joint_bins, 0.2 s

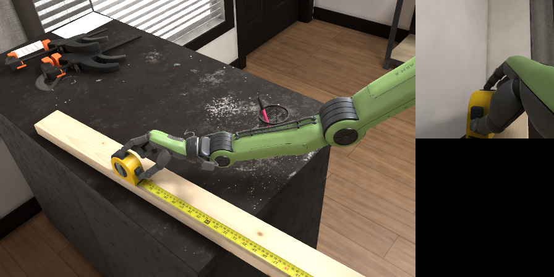R joints 43 6 37 13 35, 816 -221 1005, 85 24 -47, 53 -44 73, 36, tips 16 13 125, 16 85 126, 6 44 71, -10 40 63. Torso joints 771. Camera 592 509 1709, 4 -75 -66, -100 4 -9

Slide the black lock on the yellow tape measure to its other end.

125 128 136 119 132 58 128 129 128 129 127 127 128 128 127 128 128 127 128
